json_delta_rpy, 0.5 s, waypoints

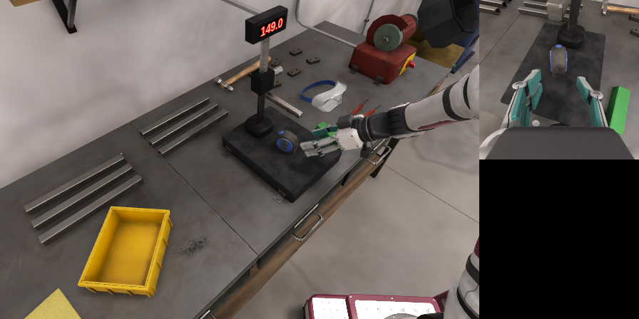R 482 -509 79, 67 -36 -66, -47 -88 0, 64. Camera 669 48 662, 3 -63 -77, -100 -4 -1

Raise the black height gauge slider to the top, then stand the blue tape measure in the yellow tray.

{"arm": {"position": {"x": 68.4, "y": -34.8, "z": -41.3}, "rotation": {"roll": 0.8, "pitch": 0.1, "yaw": 1.0}}}
